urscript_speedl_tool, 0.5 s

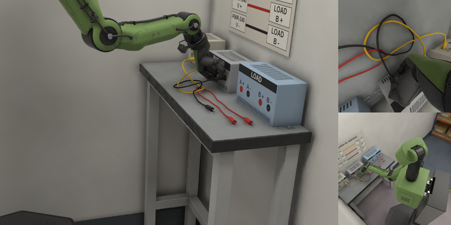R 192 416 1430, 82 53 -20, -23 63 74, 3, tips 18 34 106, 19 57 107, 7 45 63, -10 44 56. Base. Camera 460, 1 36 93, 100 -4 0

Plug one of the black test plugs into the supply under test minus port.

speedl(in_tool([0.016, -0.005, -0.004, 0.01, -0.11, -0.02]), a=5)
rq_move(220)
set_thumb([0.000, -0.008, 0.000])
set_index([-0.002, 0.014, 0.000])
set_middle([0.000, -0.001, 0.014])
set_ring([0.000, -0.002, 0.010])
set_base([0.000, 0.000, 0.000])
